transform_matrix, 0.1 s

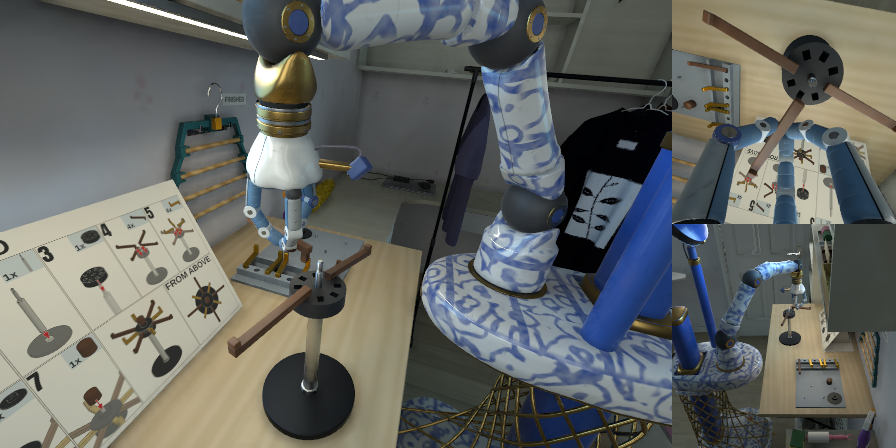R 442 328 1117, 3 -15 -99, 33 93 -13, 7, tips 0 -16 146, 7 7 143, -6 7 143. Base. Camera 278 676 1316, 24 -88 -41, -95 -30 9
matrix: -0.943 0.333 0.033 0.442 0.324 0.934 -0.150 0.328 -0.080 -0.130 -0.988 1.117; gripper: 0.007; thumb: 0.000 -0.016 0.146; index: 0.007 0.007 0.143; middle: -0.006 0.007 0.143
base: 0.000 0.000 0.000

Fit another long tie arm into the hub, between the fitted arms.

matrix: -0.943 0.331 0.027 0.442 0.323 0.933 -0.159 0.329 -0.078 -0.141 -0.987 1.102; gripper: 0.000; thumb: 0.000 -0.005 0.141; index: 0.002 0.001 0.139; middle: -0.001 0.000 0.139
